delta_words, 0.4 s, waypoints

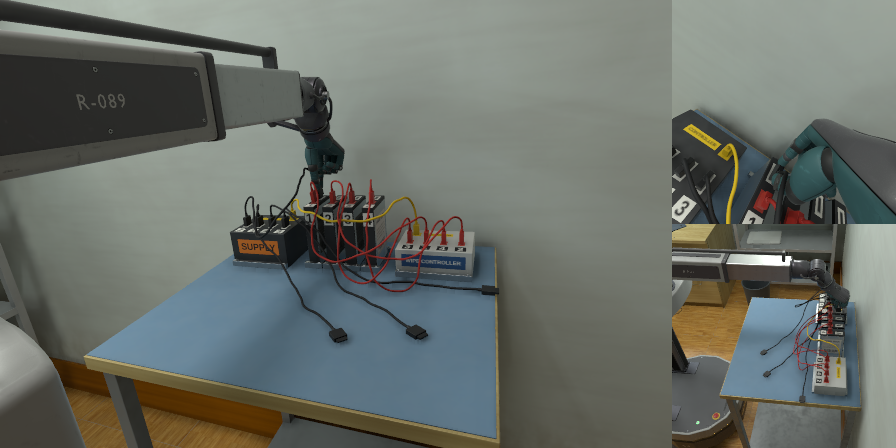R -60 204 930, -12 99 -2, 35 6 94, 0, tips 14 38 123, 17 63 122, 6 35 83, -8 30 73, -16 31 63. Base. Camera 386, -3 31 95, 100 9 0

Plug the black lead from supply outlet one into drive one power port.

R down 4 tipnear 7 tipleft 3 open 1t505529485i503478492m501499495r500498494l500499496 B500500500
